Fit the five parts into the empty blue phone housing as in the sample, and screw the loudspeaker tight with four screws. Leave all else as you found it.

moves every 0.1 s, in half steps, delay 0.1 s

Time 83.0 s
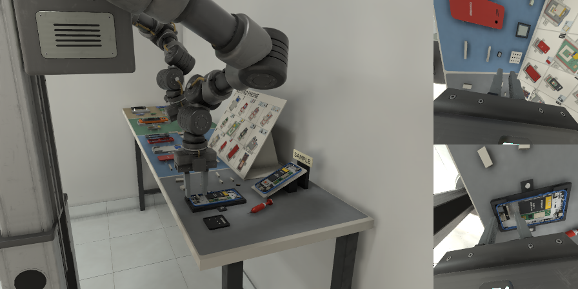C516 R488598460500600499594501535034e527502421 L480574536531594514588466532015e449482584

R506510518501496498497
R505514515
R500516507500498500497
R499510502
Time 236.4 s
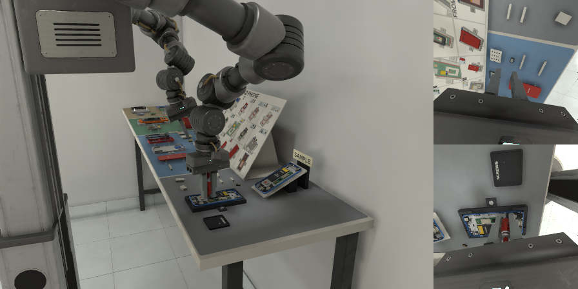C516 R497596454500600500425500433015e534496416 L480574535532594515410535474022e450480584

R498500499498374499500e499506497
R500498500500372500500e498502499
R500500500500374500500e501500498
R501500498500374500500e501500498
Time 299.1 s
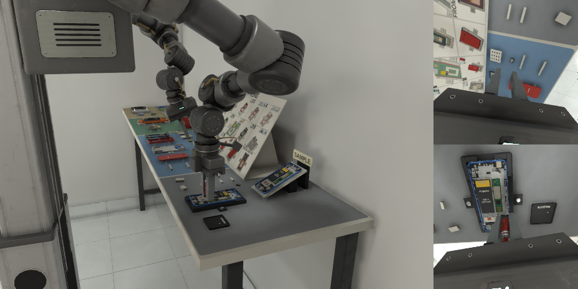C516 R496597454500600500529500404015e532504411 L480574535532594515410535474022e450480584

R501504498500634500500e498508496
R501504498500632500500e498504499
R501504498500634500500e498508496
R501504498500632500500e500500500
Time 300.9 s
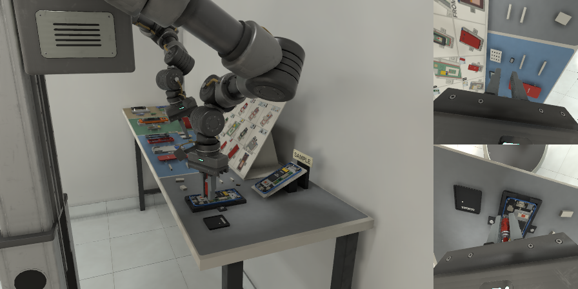C516 R496597454500600500426500567015e531507409 L480574535532594515410535474022e450480584

R500496500500404500500e508470517
R499498502500376500500
R502500501500370500500
R500500500500370500500e504466524
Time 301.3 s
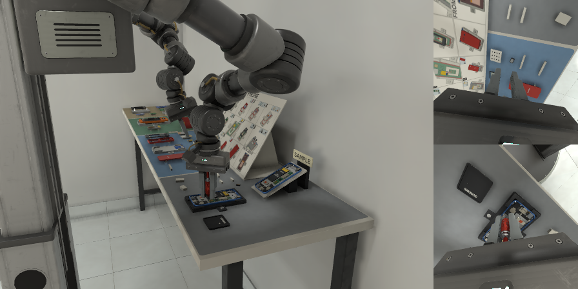C516 R496596454500600500400500510015e533501413 L480574535532594515410535475022e450480584

R500500500500370500500
R500498500500368500500e502480513
R500498500500368500500e501496503
R500500500500370500500e499500502
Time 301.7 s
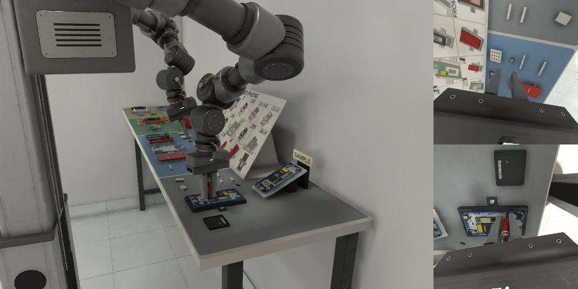C516 R497596454500600500430500428015e533497416 L480574535532594515410535475022e450480584

R500500500498370499500e500502500
R500500500500370500500
R500500500500370500500e500500500
R500500500500368500500e499504497
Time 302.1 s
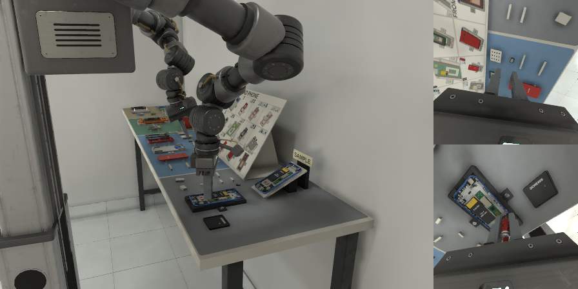C516 R497596454500600500511500401015e533496416 L480574535532594515410535475022e450480584

R500500500500368500500e499504497
R501500498500368500500e501500498
R500498500500368500500e501494503
R498500499500368500500e500500500
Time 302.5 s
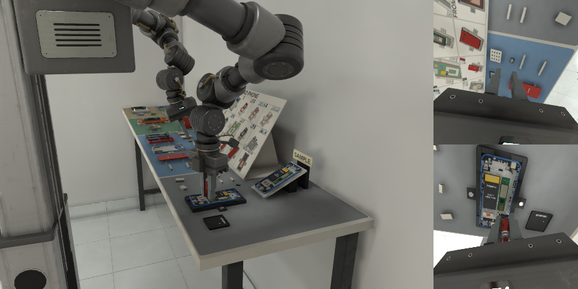C516 R497596454500600500585500447015e533497416 L480574535532594515410535474022e450480584

R500500500500370500500e500498500
R499500497500370500500e501502498
R500498500500368500500e500504496
R500500500500368500500e501502498
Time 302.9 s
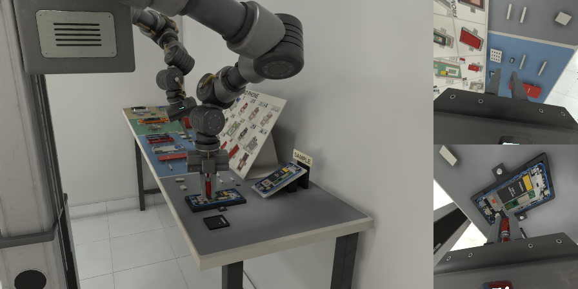C516 R496596454500600500595500532015e533497416 L480574536532594515410535474022e450480584

R500500500500368500500e499504497
R501500498500368500500e500500500
R500500500500368500500e499498502
R500500500500368500500
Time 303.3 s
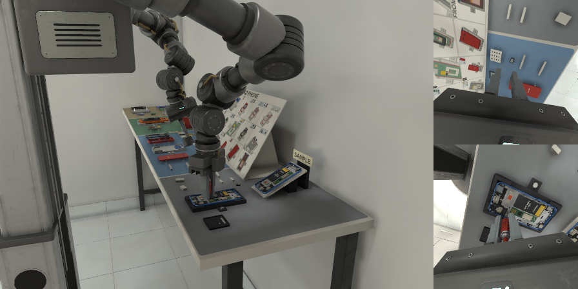C516 R497596454500600500534500594015e533497416 L480574535532594515410535475022e450480584

R498500499500378500500
R499500497498420499500
R500500500500466500500
R500502500500494500500
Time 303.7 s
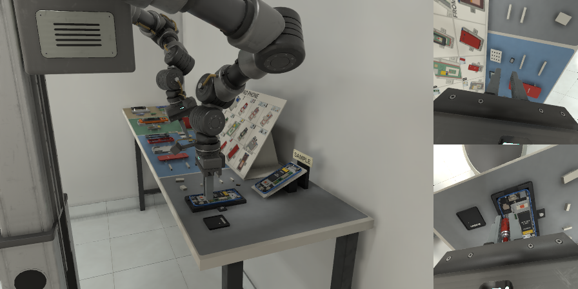C516 R496597454500600500467500594015e533493419 L480574535532594515410535474022e450480584

R501504498500510500500
R499504497500550500500
R500502500500594500500
R500502500500622500500
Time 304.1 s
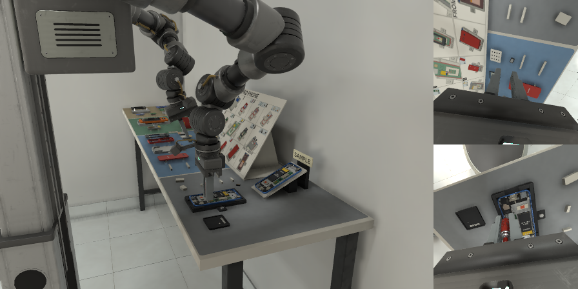C516 R497597454500600500486500599015e533496417 L480574535532594515410535475022e450480584

R500504500500630500500
R500504500502632501500e496534476
R500504500502632501500 Le506494499
R500504500502632501500
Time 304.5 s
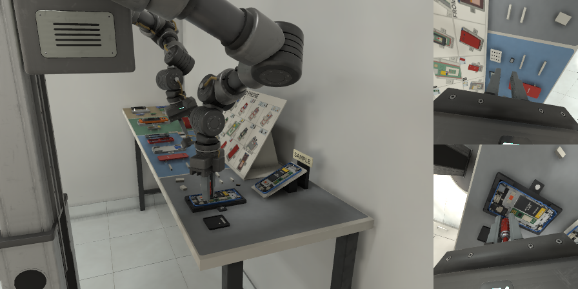C516 R497597454500600500567500574015e533502412 L480574535532594515410535474022e450480584

R500504500500632500500e495518492
R500504500500632500500e497510498
R500504500500632500500e498500503
R500504500500632500500e499500502
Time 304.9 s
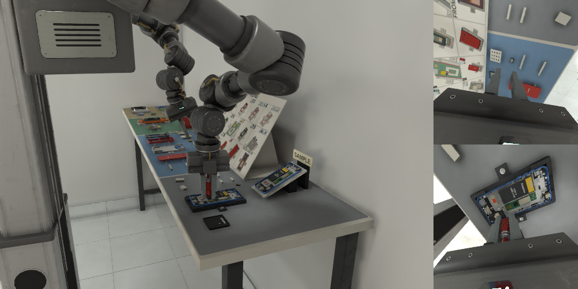C516 R497597454500600500600500495015e532505411 L480574535532594515410535475022e451479584

R500504500500632500500e499502502
R500504500500632500500e499502502
R501504498500632500500e497506498
R501504498500632500500e499500502
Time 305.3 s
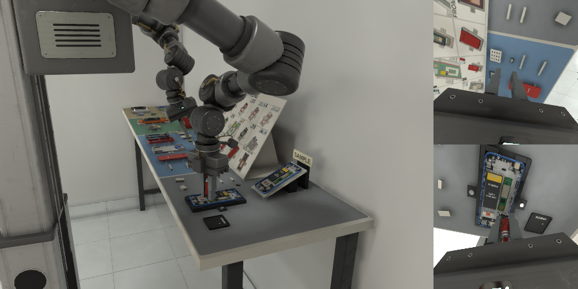C516 R497597454500600500558500419015e532504411 L480574535532594515410535475022e451479584

R501504498500632500500e498502499
R501504498500630500500e499500502
R501504498500632500500e498506496
R501504498500634500500e498506499
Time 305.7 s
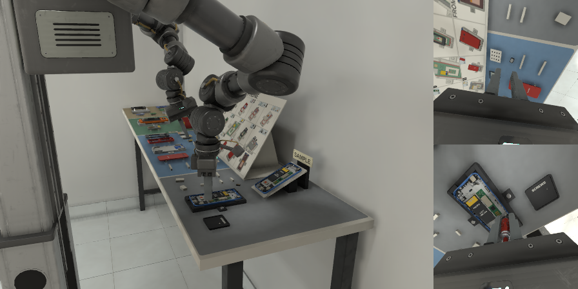C516 R497597454500600500474500403015e532504411 L480574535532594515410535474022e451479584

R501504498500634500500e500502500
R501504498500632500500e498504499
R499504497500632500500e499500502
R499504497500632500500e498504499
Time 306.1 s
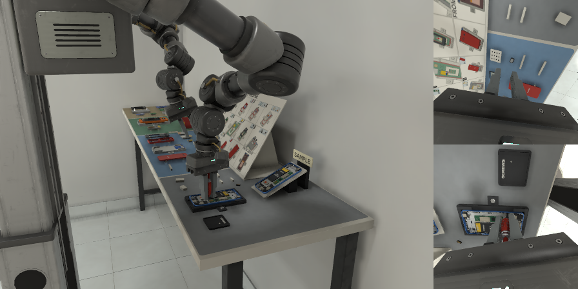C516 R497597454500600500408500460015e532505411 L480574535532594515410535475022e451479584

R499504497500634500500e500500500
R501504498500632500500
R501504498500622500500e494520487
R501504498500584500500
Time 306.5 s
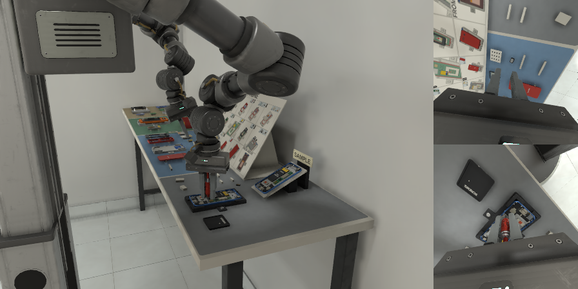C516 R497597454500600500411500546015e531507410 L480574535532594515410535475022e451479584

hold
R501504498500508500500
hold
hold
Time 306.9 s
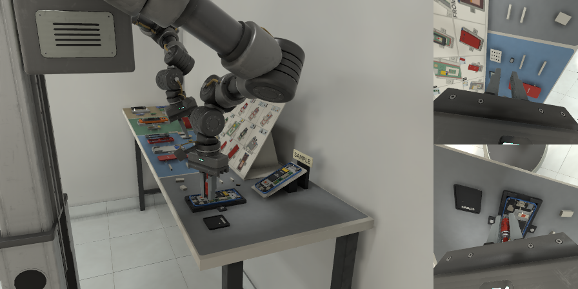C516 R497597454500600500426500567015e531508409 L480574535532594515410535474022e450479584

R500500500e502494504
R500496500500492500500e507478511
R500496500500450500500e511462521
R500496500500404500500
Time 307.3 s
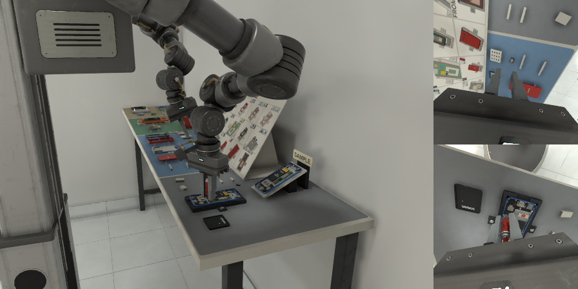C516 R497597454500600500419500558015e532504411 L480574535532594515410535475022e450479584

R499498497500376500500
R498498499500370500500
R500500500500370500500
R502500501498370499500e501478517
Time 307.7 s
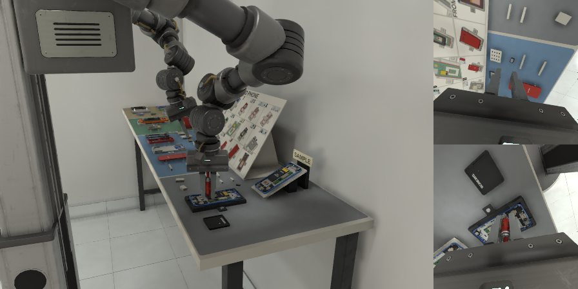C516 R497596454500600500403500477015e533498415 L480574535532594515410535475022e450479584

R500500500498368499500e500496504
R500498500500368500500e500500500
R501500498500370500500e501500498
R501500498500370500500e500500500
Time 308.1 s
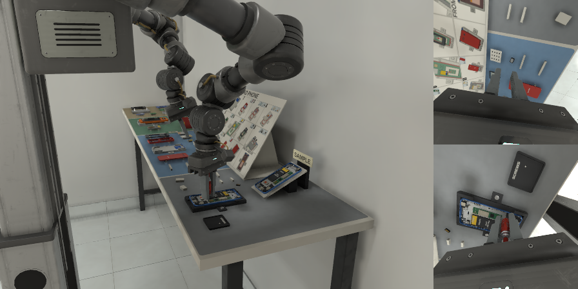C516 R497596454500600500458500409015e533497416 L480574535532594515410535475022e450479584

R500500500500370500500e501496503
R500500500500368500500e500502500
R499498502500368500500e499500502
R500500500498370499500e498504499
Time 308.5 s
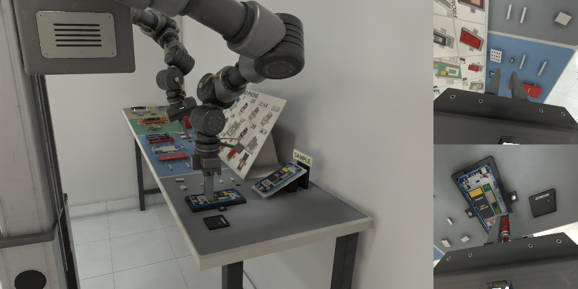C516 R497596454500600500543500410015e533497416 L480574535532594515410535475022e451479584

R500500500500368500500e499504497
R498500499500370500500e500500500
R500498500500370500500e501502498
R500498500500368500500e500498500
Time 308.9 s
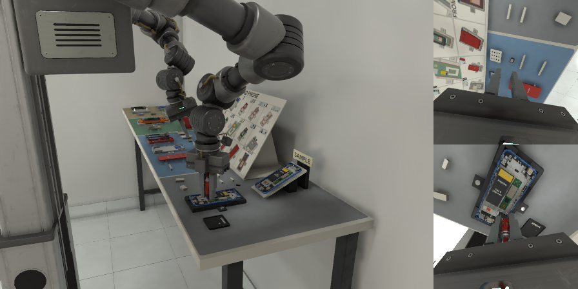C516 R497596454500600500597500477015e533497416 L480574535532594515410535475022e451479584

R500500500500368500500e501500498
R500500500500368500500e500500500
R498500499500368500500e501496503
R498500499500368500500e500500500
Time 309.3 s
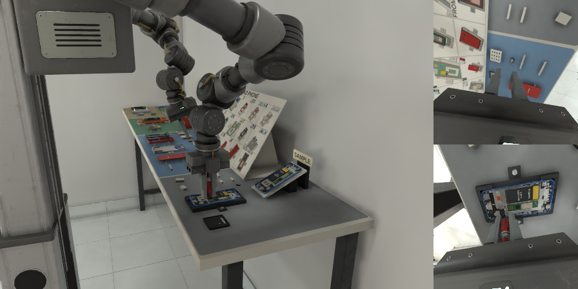C516 R497596454500600500579500561015e533497416 L480574535532594515410535475022e451479584

R500500500500368500500e501494503
R501500498500368500500e499504497
R501500498500368500500
R499500497498378499500
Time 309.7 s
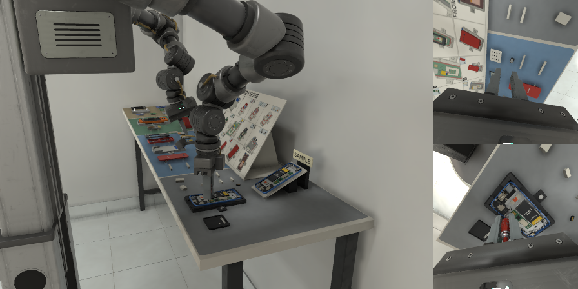C516 R497596454500600500502500600015e534496416 L480574535532594515410535475022e451479584

R500500500498418499500
R500500500500464500500
R498502499
R500504500500510500500
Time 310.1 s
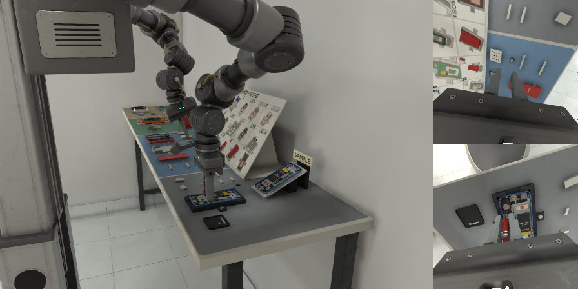C516 R497597454500600500466500594015e533493418 L480574536532594515410535474022e451479584

R500504500500550500500
R500502500500594500500
R500502500500624500500
R500502500502632501500
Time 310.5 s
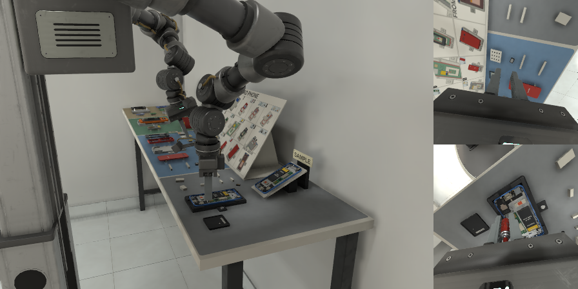C516 R497597454500600500518500598015e533498416 L480574535532594515410535475022e451479584

R500502500502632501500e497532477
R500502500500622500500
R500502500500582500500
hold
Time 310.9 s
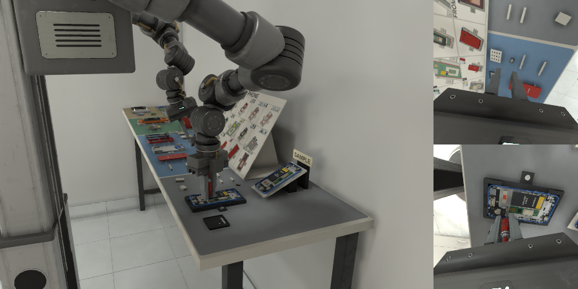C516 R497597454500600500582500558015e532503412 L480574535532594515410535475022e451480584

hold
hold
R500502500500550500500
R500502500500600500500e496510495
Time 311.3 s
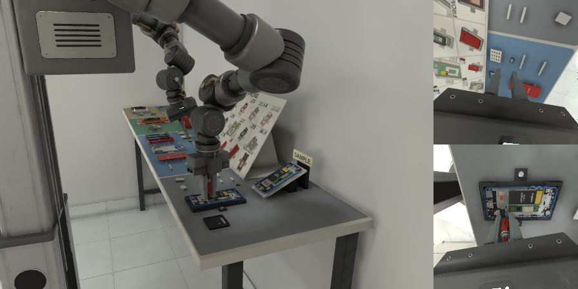C516 R497597454500600500589500546015e532504411 L480574535532594515410535475022e451479584

R500504500500626500500e496510495
R501504498500630500500e500498500
R501502498501632498500e500500500
R501502498501632498500e500500500
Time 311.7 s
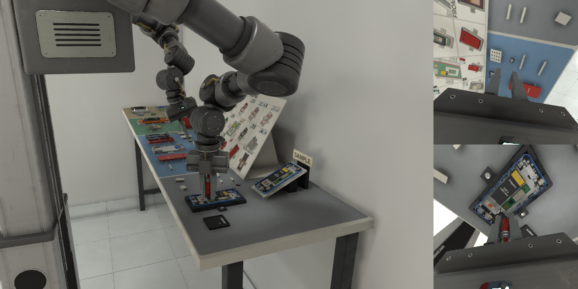C516 R497597454500600500592500461015e532505411 L480574535532594515410535475022e450479584

R501502498500630500500e501498503
R501502498500622500500e500502500
R501502498500582500500
R500502500500538500500
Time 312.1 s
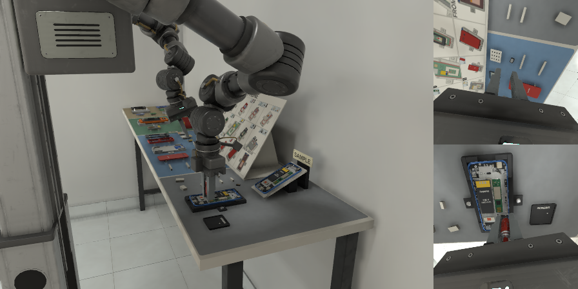C516 R497597454500600500539500408015e532505411 L480574535532594515410535474022e451480584

hold
hold
hold
R500502500500548500500e502492504
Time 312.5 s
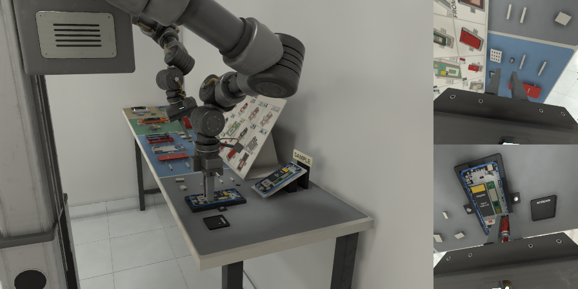C516 R497597454500600500535500406015e532505411 L480574535532594515410535475022e451479584

R501502498500598500500e501494503
R501502498500628500500e502496501
R501504498501630498500e500500500
R501502498501630498500e498504499
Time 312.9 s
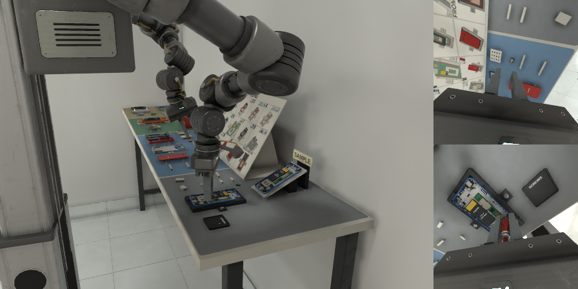C516 R497597454500600500462500407015e532504411 L480574535532594515410535475022e451480584

R501502498500622500500e501496503
R501504498500582500500e502492504
R501502498500536500500
R500502500500508500500
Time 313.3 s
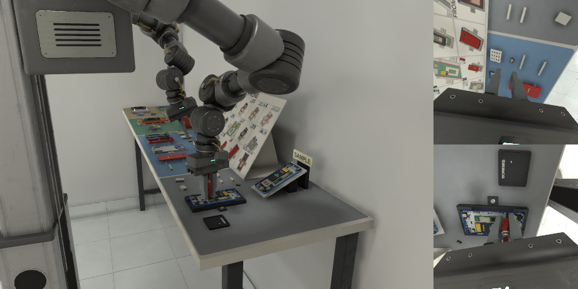C516 R497597454500600500418500443015e532503412 L480574535532594515410535475022e450479584

hold
hold
R500502500500548500500e499510494
R500502500500598500500e499506497
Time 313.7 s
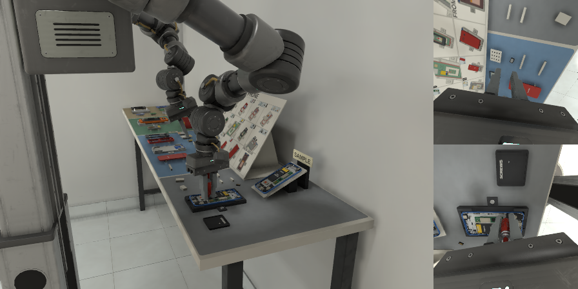C516 R497597454500600500412500452015e532504411 L480574535532594515410535474022e450479584

R500502500500626500500e499504497
R500502500500630500500e499502497
R500502500500630500500e497514489
R500502500503622499500
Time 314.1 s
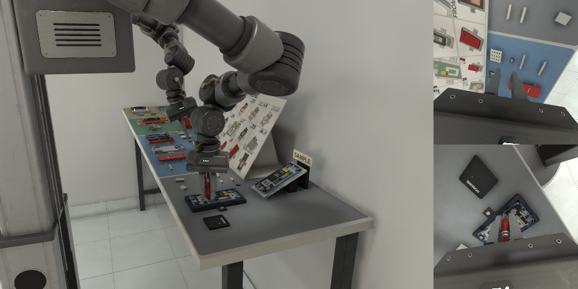C516 R497597454500600499407500536015e532505411 L480574535532594515410535475022e450479584

R501502498503582499500
R499502497500536500500
hold
hold
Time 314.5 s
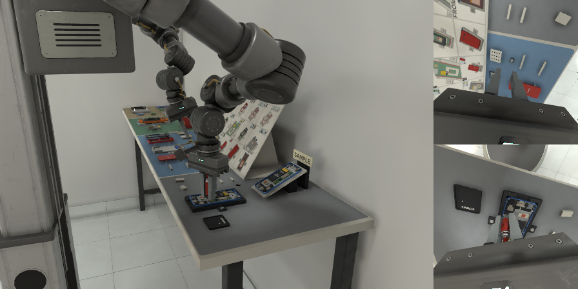C516 R497597454500600500426500568015e531508409 L480574535532594515410535475022e450479584

hold
R500498500e503490507
R500496500500490500500e508476514
R500496500500450500500e511460523
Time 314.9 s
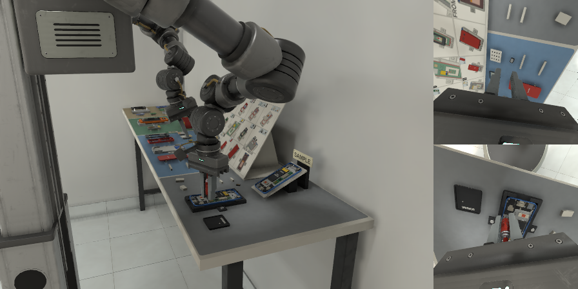C516 R497597454500600500425500566015e532506410 L480574535532594515410535475022e451480584

R500496500500404500500
R500498500500378500500
R500498500500370500500
R500500500500368500500
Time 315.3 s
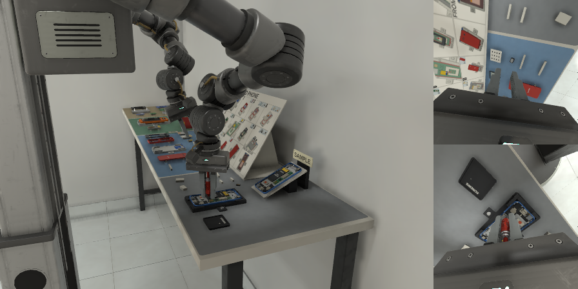C516 R497596454500600500400500499015e533499414 L480574536532594515410535475022e451479584

R501500498500368500500e502476515
R500500500498370499500e500496504
R500498500498370499500e500500500
R500500500500368500500e499504497
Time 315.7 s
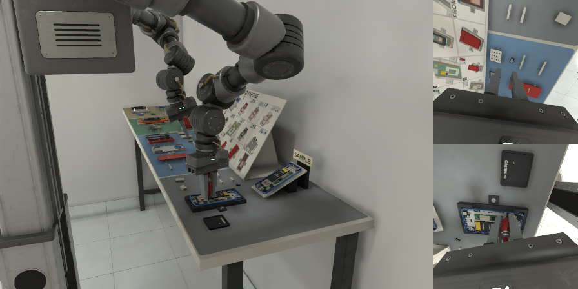C516 R497596454500600500438500422015e533497416 L480574535532594515410535475022e451480584

R500500500500368500500e501500498
R500500500500368500500e499498502
R500500500500368500500e500500500
R500498500500368500500e499500502
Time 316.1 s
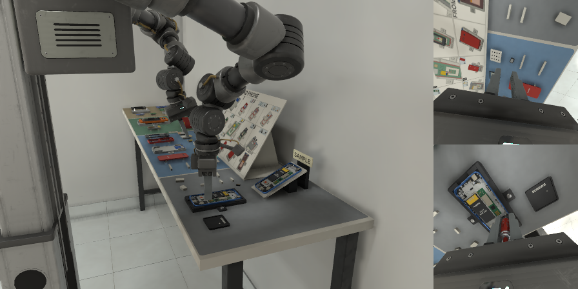C516 R497596454500600500523500403015e533497416 L480574535532594515410535475022e450479584

R500500500498370499500e500502500
R500498500500370500500e499500502
R500500500500368500500e499498502
R500500500500368500500e501500498
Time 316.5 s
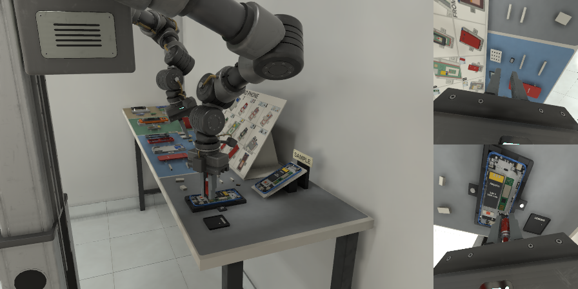C516 R497596454500600500590500457015e533497416 L480574535532594515410535475022e451480584

R500500500500378500500e499498502
R498500499500420500500
R500500500500464500500
R498504499
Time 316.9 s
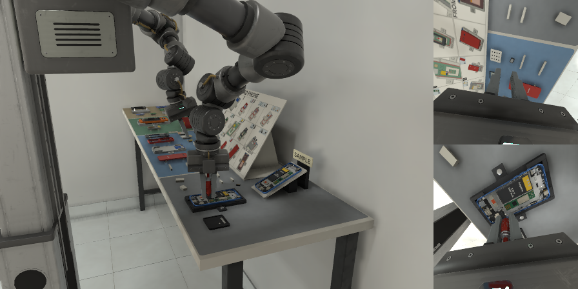C516 R497596454500600500599500513015e533496416 L480574535532594515410535475022e450479584

R500506500500510500500
R500504500500550500500
R501502498500594500500
R501502498500622500500e498530480
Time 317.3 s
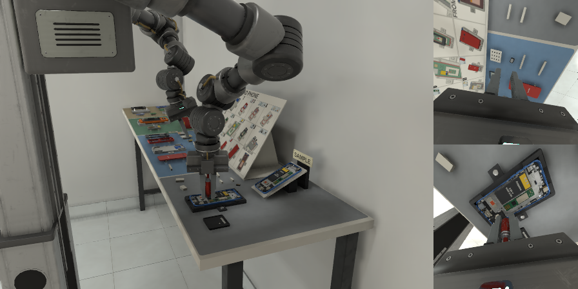C516 R497597454500600500599500483015e533499415 L480574535532594515410535475022e450479584

R501502498500630500500
R500502500500632500500e494528482
R500502500501634498500e493526484
R500502500501634498500e497512493
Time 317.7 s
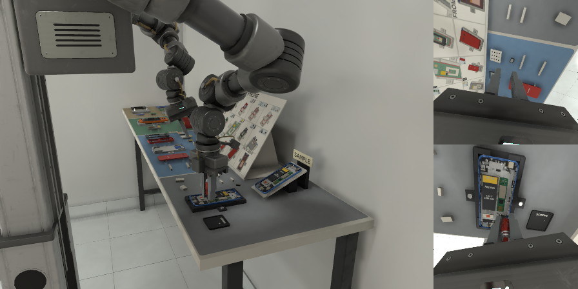C516 R497597454500600500549500413015e532504411 L480574535532594515410535475022e450479584

R500502500502632501500e501502498
R500502500502630501500e499502497
R501502498500632500500e500498500
R499502497500632500500e498502499
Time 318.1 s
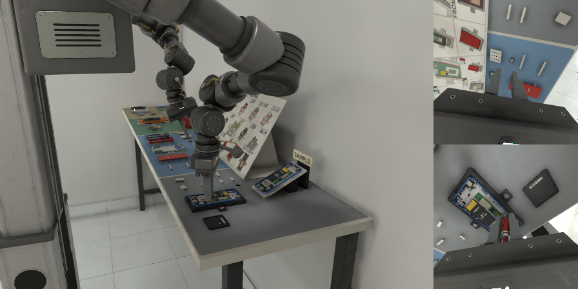C516 R497597454500600500463500407015e532505411 L480574535532594515410535475022e450479584

R499502497500632500500e502498501
R498502499500632500500e500500500
R500502500500630500500e500502500
R500502500500630500500e500500500
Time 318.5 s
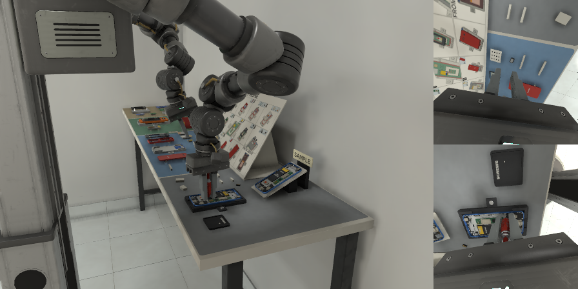C516 R497597454500600500404500471015e532505411 L480574535532594515410535474022e450479584

R500502500502630501500e500504496
R500502500502632501500
R500502500500624500500e496518488
R501502498500582500500
